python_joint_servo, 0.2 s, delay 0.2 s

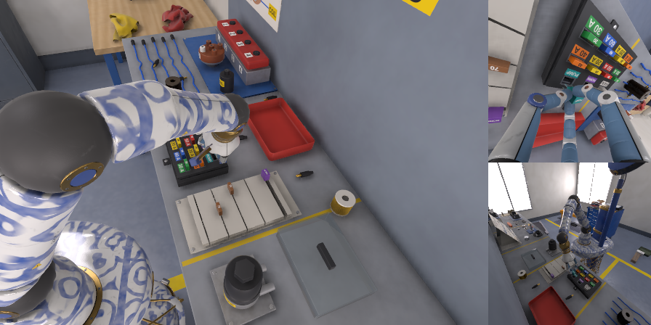R joints 2 28 42 105 8 43 -73, 412 336 89, -10 43 -90, -19 88 44, 7, tips 0 -4 144, 12 7 146, -14 8 146. Torso joints 478. Camera 384 -188 677, 13 62 -77, 99 -14 5
arm.servo_j([0.029, 0.490, 0.733, 1.841, 0.143, 0.747, -1.267])
arm.gripper.move(0.007)
arm.move_thumb(0.000, -0.004, 0.144)
arm.move_index(0.012, 0.007, 0.146)
arm.move_middle(-0.014, 0.008, 0.146)
torso.move(0.478)

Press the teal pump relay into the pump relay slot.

arm.servo_j([0.215, 0.582, 0.870, 1.925, 0.300, 0.635, -1.476])
arm.gripper.move(0.000)
arm.move_thumb(0.000, 0.001, 0.142)
arm.move_index(-0.007, 0.002, 0.135)
arm.move_middle(0.004, 0.003, 0.137)
